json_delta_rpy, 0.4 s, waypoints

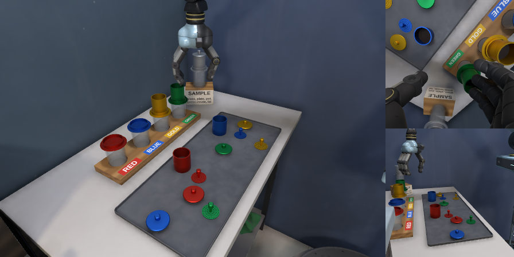R 761 59 212, 2 1 -100, 71 71 2, 81, tips 0 -53 176, 30 51 178, 0 51 178, -30 50 178. Camera 217 680 530, 56 -62 -55, -75 -66 -2

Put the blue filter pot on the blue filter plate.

{"arm": {"position": {"x": -86.8, "y": -12.1, "z": -47.2}, "rotation": {"roll": 0.0, "pitch": 0.5, "yaw": 0.0}, "thumb": {"thumb_x": 0.0, "thumb_y": -0.6, "thumb_z": 0.0}, "index": {"index_x": 0.0, "index_y": 0.5, "index_z": 0.0}, "middle": {"middle_x": 0.0, "middle_y": -0.8, "middle_z": -0.5}, "ring": {"ring_x": 0.0, "ring_y": 0.1, "ring_z": 0.0}}}
